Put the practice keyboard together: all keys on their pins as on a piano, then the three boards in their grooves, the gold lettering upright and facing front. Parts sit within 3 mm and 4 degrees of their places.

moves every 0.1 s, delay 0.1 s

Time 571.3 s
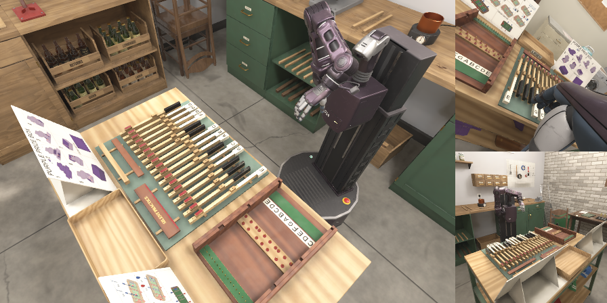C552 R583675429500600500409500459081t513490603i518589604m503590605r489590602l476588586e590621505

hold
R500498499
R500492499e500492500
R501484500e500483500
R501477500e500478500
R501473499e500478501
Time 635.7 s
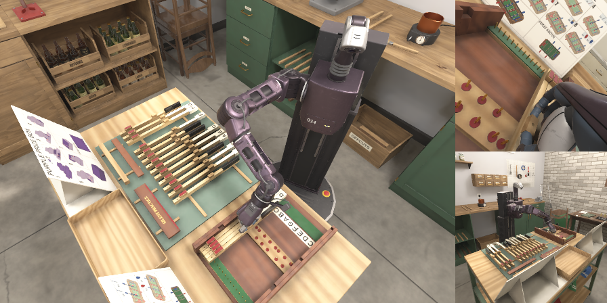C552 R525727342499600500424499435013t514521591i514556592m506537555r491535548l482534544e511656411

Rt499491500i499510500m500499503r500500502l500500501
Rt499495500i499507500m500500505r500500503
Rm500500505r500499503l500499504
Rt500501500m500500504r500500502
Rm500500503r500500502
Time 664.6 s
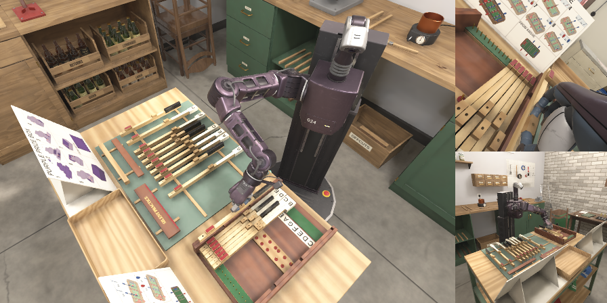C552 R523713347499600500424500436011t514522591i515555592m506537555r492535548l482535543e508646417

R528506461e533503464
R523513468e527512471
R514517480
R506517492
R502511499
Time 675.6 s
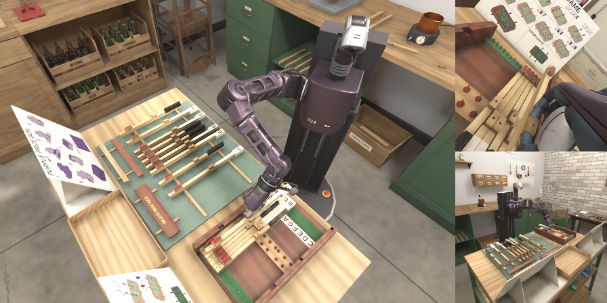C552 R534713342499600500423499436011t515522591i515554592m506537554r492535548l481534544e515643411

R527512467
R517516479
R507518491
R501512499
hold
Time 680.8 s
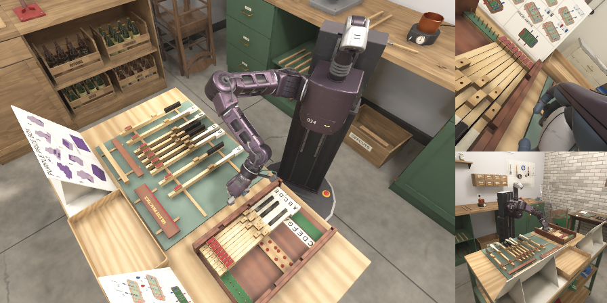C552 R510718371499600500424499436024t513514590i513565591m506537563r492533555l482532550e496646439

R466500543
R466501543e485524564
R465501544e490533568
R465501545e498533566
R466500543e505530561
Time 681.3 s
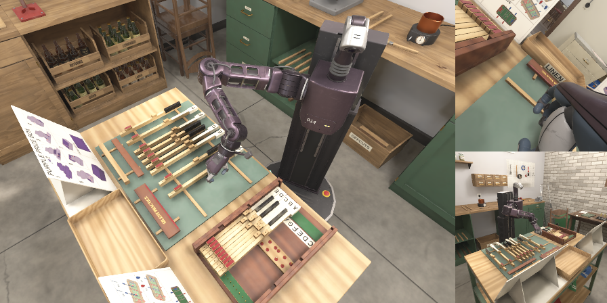C552 R493719392500600500424500435024t513514590i513565591m506537563r492533555l482532550e489659474

R466500543
R466504543
R469509539
R476514530
R487518516
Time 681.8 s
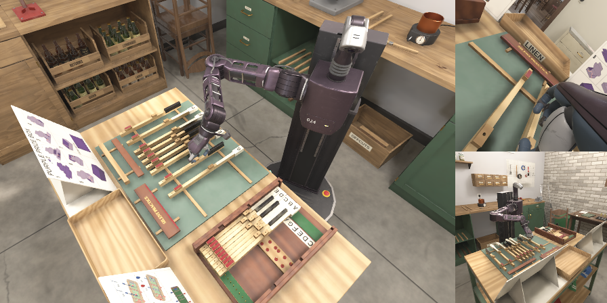C552 R475721414500600500424500436024t513514590i513565591m506537563r492533555l482532550e497672498

R495515505
R499508501
hold
hold
hold
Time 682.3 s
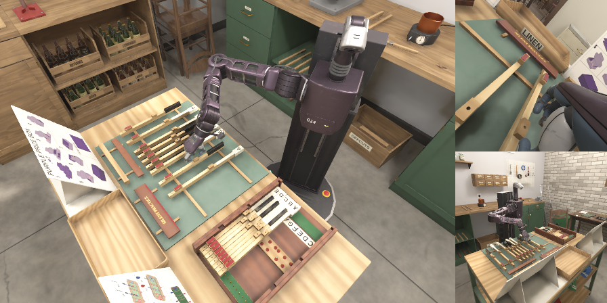C552 R473726417499600500424500436024t513514590i513565591m506537563r492533555l482532550e497672499

hold
hold
R501499498
hold
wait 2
R501505499500500499500t501504500i501495500
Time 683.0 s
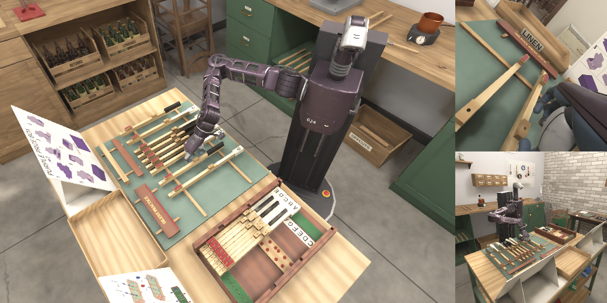C552 R473726417499600500424500436024t513514590i513565591m506537563r492533555l482532550e497672499

R501510498
R501511498i500495500
R501508499t500502500i500495500
R501504500t500502500i500495500
Rt500503500i500495500
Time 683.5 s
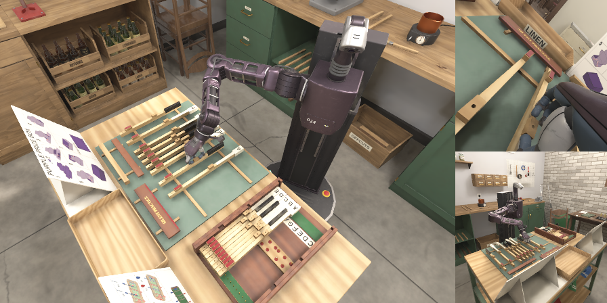C552 R473731416500600500424500436015t514519590i514556591m506537563r492533555l482532550e496672498

Rt500503500i500496500
Rt500504500i500495500
Rt500501499i500499499
Rt501503499i501497498m500500497r500501498l500501498
Rr500500497l501500498
Rt500504499i501495498l501500498
R501498499m500500497r500500498l501500498
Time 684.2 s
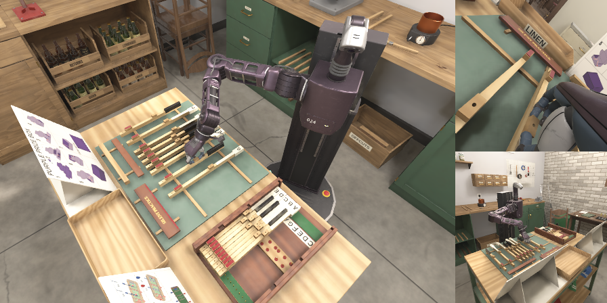C552 R473731417500600500424500436011t515522591i515554591m506537560r492533553l483533548e496672498

R501489499r500500498l500500498
R501479499m500500497r500500498l500500498
R503468498
R506462493m500500497r500501498l500501499
R515468480
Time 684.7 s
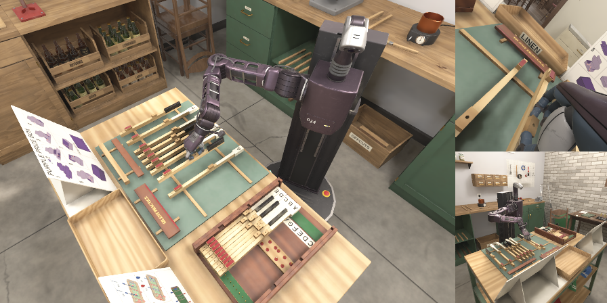C552 R474718415500600500424500436011t514522591i515555592m506537556r492534550l482533545e496671498

R525479465
R531491456
R533497454r500501499l500501499
R534499454
R535500453
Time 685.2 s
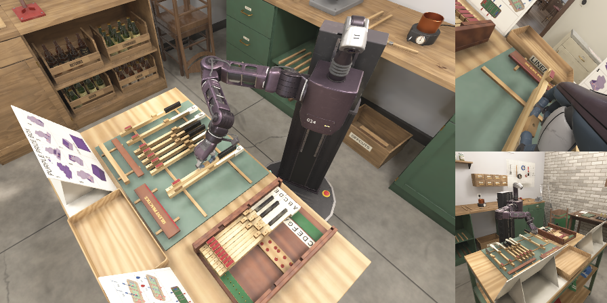C552 R489713393500600500423500436011t514522591i515555592m506537554r492535549l482535544e489661474

R535500453
R535499454e506479441
R535499454e513475439
R535498454e518477442
R535499454e522486444
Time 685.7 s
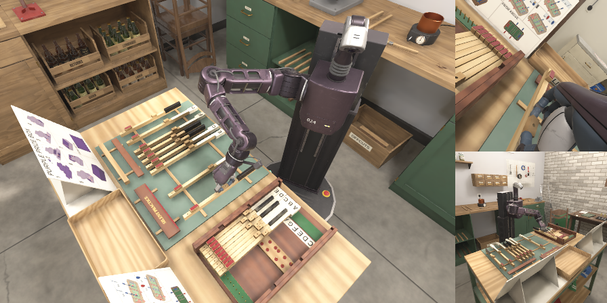C552 R508713368500600501423501436011t514522591i515555592m506537554r492535548l482535544e494650441

R535499453499500501500e528486445
R534499454e531490449
R534498454e532496454
R535499454
R534500455
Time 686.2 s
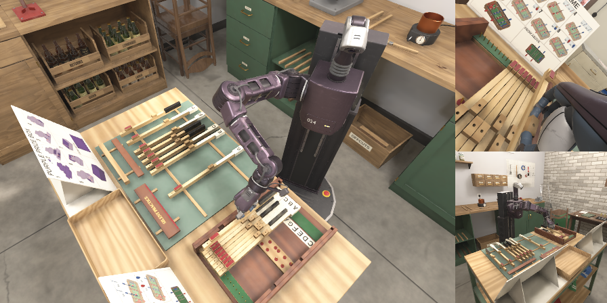C552 R526713343500600500423500436011t514522591i515555592m506537554r492535548l482535544e511647414

R532505458
R527512465
R518518478e522515480
R508519490e511512490
R502512498
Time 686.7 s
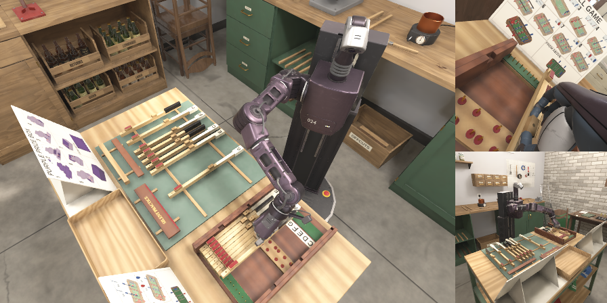C552 R538721327500600500423500436011t514522591i515555592m506537554r492535548l482535544e525654400

hold
hold
hold
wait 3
R501499502
hold
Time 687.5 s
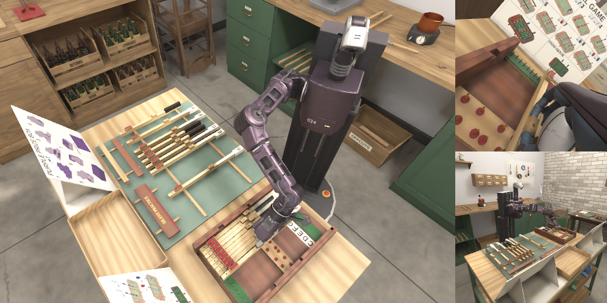C552 R537721328500600500423500436011t514522591i515555592m506537554r492535548l482535544e525655400

hold
hold
R499499502
R498499503500499500500
R498499504501499500500
R499500503501500499500
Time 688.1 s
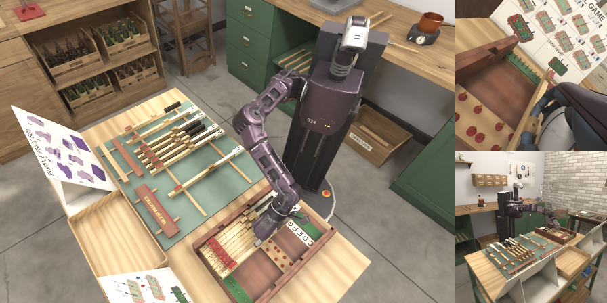C552 R536721329500600501424500435011t514522591i515555592m506537554r492535548l482535544e523654401

R500503502501500499500
R500506501501500499500
R501508500
R502509500
R502510501499500502500
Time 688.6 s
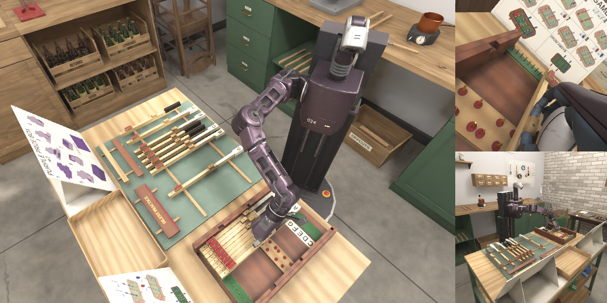C552 R536725329501600502424502435011t514522591i515555592m506537554r492535548l482535544e523657401

R502509501498500502500
R502506501
hold
hold
Rt500502499i501496499
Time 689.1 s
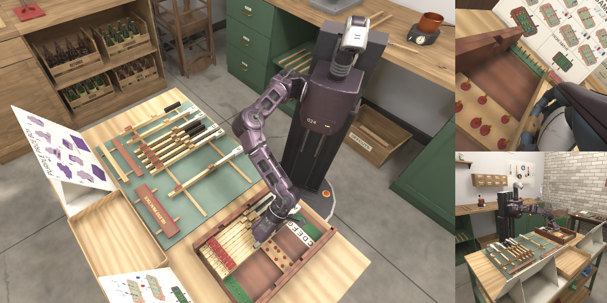C552 R536727329500600500424500435011t514522591i515555592m506537554r492535548l482535544e523658400

Rt500501500i500499500
Rt500499500i500501500
Rt499496501i499503500
Rt499494500i499505500
Rt499491499i499509499m500500504r500500502l500500501
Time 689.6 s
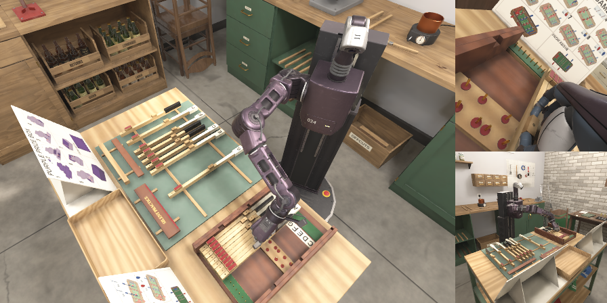C552 R536727329500600500424500435016t514519591i514558592m506537554r492535548l482535544e523658400

Rt499494500i499507499m500500505l501498503
Rt499497500i499503500m500500505r500499505
Rt500501500m500500504l500499502
Rr500499504l500500501
R501497500m500500502l500500501
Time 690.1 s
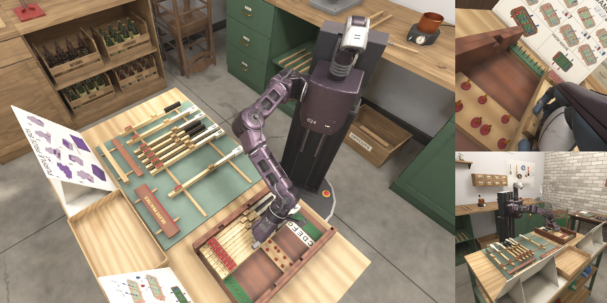C552 R536727329500600500424500435024t513514591i513564592m506537561r492534554l482533547e523658400

R501490500l500500501
R499481503l500500501
R493477514l500500501e488479513
R485478527l500500501
R478486538l500500502
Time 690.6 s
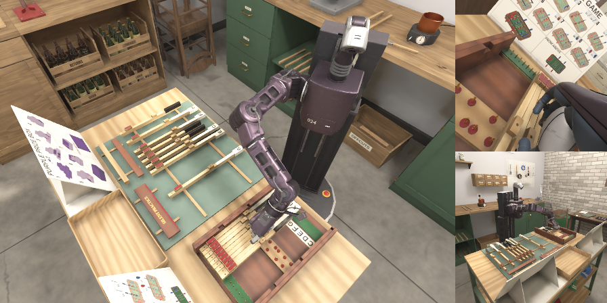C552 R532718337500600499424499435023t513514591i513564592m506537562r492534555l482533549e518651406

R474496545
R472500548
R472501549e469495543
R472501549e472496545
R472501549e474500548
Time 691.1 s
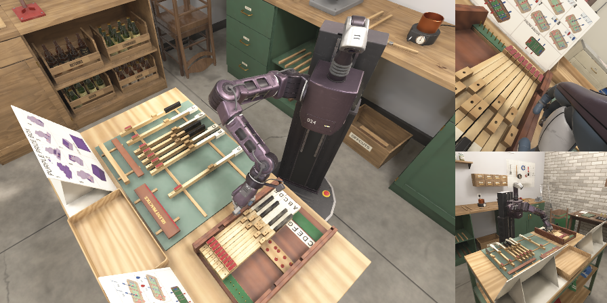C552 R518718359500600499424499435023t513514591i513564592m506537562r492534555l482533550e501648427

R471501550e476503553
R472501549e480506555
R472500548e484508558
R472500548
R473501548
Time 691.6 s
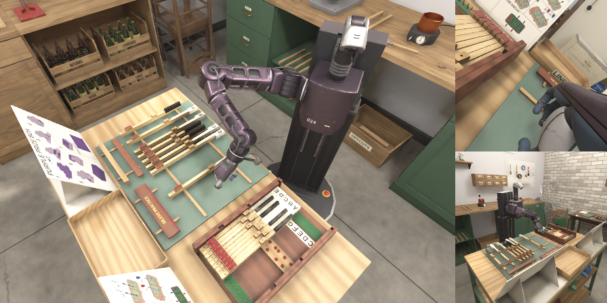C552 R502718386500600499424499435023t513514591i513564592m506537562r492534555l482533550e490651458

R474502548e498534567
R475506545e504537564
R477512539501501500500e508530554
R485517525
R494518511
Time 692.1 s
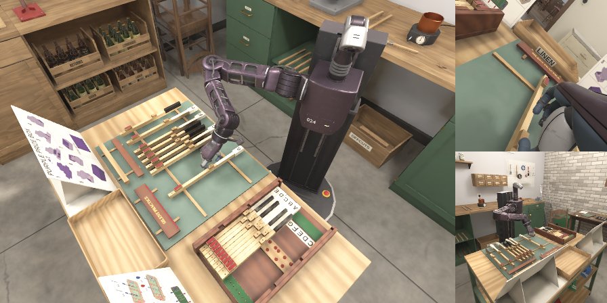C552 R489724408500600500423500436023t513514591i513564592m506537562r492534555l482533550e492667488

R499512503
hold
hold
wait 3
R500500498
hold
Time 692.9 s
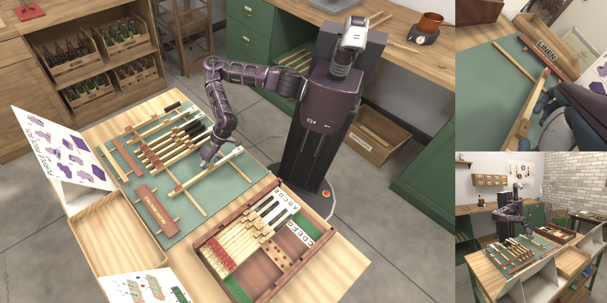C552 R489726408500600500423500436023t513514591i513564592m506537562r492534555l482533550e492667488

R501500499
hold
hold
R502504500t501505500i501495500
R502509501
R502510500i501495500
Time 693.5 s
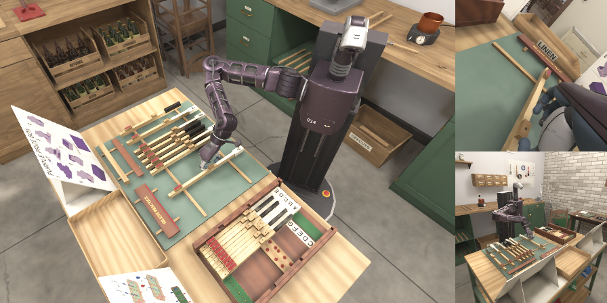C552 R489728408500600500423500436018t514518591i514560592m506537562r492534555l482533550e492667487

R501507500i500495500
R501504500t500502500i500495500
Rt500502500i501495500
Rt500503500i501495500
Rt500500499i500499499
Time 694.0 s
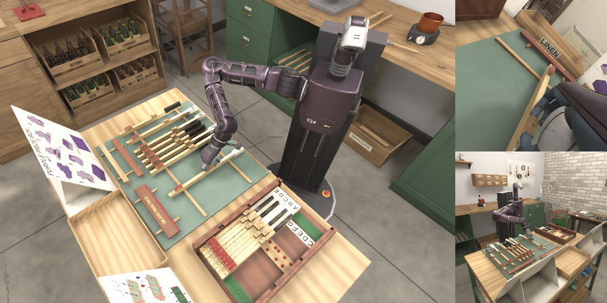C552 R489730408500600500423500436012t514521591i515554592m506537562r492534555l482533550e492667487

Rt500502499i500497498m500500499r500500499l500500499
Rt500504498i500496497m500500497r500500497l501500498
hold
Rt500504499i501495499m500500497l501500498
R501498500m500500497r500500498l500500498
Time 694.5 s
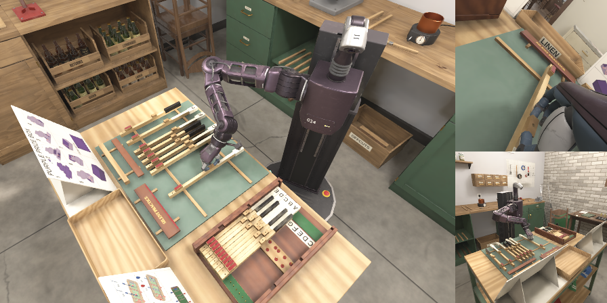C552 R489730408500600500423500436011t514522591i515555592m506537558r492534552l483533548e492667487

R501490500i501494498r500500498l500500498
R501480499m500500497r499500498l500500498
R502468497
R505462493
R515468480m500501499r500501499l500501499
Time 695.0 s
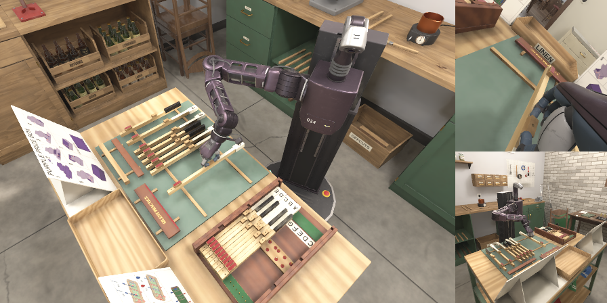C552 R491716406500600500423500436011t514522591i515554592m506537555r491533550l482533546e492666488

R525480466
R530490457500500501500
R533497454
R534499454r500501499l500501499e504476435
R534500454e512471434
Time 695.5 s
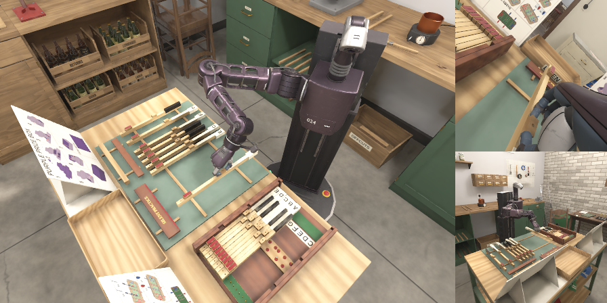C552 R507713383499600500423500436011t514522591i515554592m506538554r492535549l482535544e490654458

R534499454e519471436
R535499454e524476440
R534499454e527485445
R534499454e532486448
R534499454e535491451
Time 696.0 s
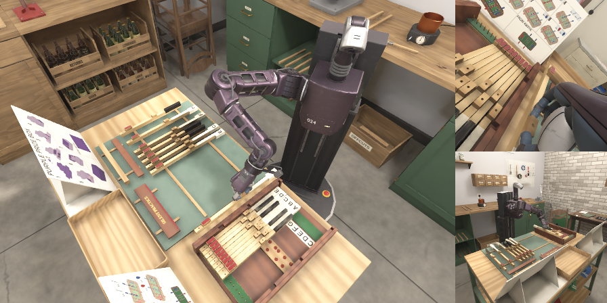C552 R523713360500600500423500436011t514522591i515554592m506538554r492535548l482535544e504642425

R534498455499500501500e535498456
R534499455e535505459
R533500456e535509463
R531505458e535514466
R527511464
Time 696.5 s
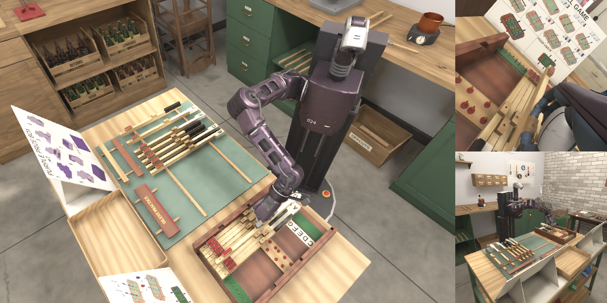C552 R541714336499600500423499436011t514522591i515554592m506538554r492535548l482535544e523645403

R517517478499499501500
R508518491
R502512498
hold
hold
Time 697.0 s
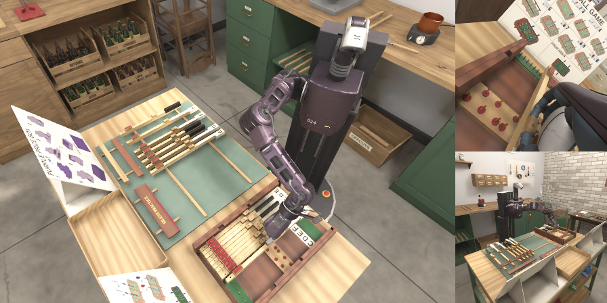C552 R545721329498600500424498435011t514522591i515554592m506538554r492535548l482535544e529652398

hold
hold
hold
R500499502
hold
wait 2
